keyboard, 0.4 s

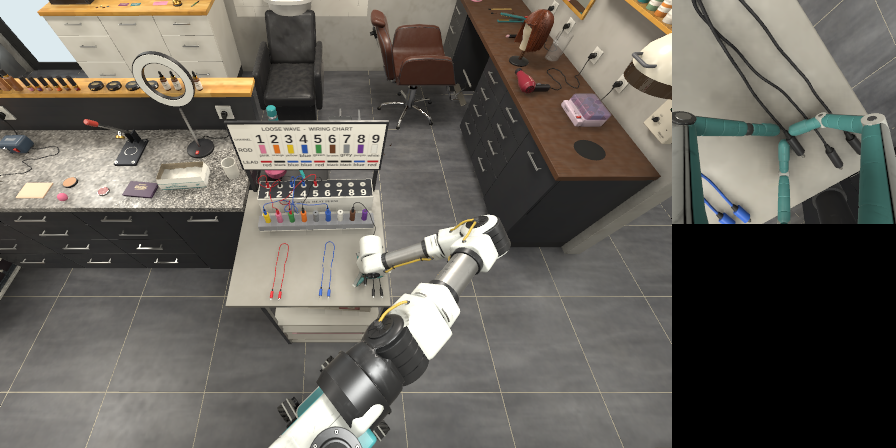R 117 1184 467, 0 100 1, 36 1 -93, 15, tips 0 -13 167, 12 7 168, -12 7 167. Base. Head -42 57. Camera 2044, 0 85 53, 100 0 0

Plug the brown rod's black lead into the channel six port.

> s1 x6 thumb 0 6 1 index 0 0 -1 middle -1 0 0
